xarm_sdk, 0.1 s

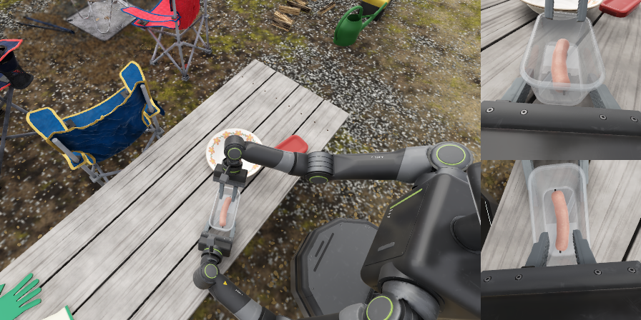R 610 125 549, -18 44 -88, 93 37 0, 34. L 579 199 491, 34 -86 -38, -93 -37 0, 78. Camera 408 404 1455, 24 -42 -88, -83 -56 4
right.set_servo_cartesian([609.6, 124.7, 549.3, -179.9, -28.0, 111.6])
right.set_gripper_position(265)
left.set_servo_cartesian([579.4, 199.3, 491.1, -179.5, -67.4, -68.7])
left.set_gripper_position(600)

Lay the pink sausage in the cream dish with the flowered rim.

right.set_servo_cartesian([608.0, 135.3, 528.2, -179.9, -28.1, 111.6])
left.set_servo_cartesian([578.7, 200.2, 488.1, -179.7, -67.1, -68.5])
left.set_gripper_position(539)
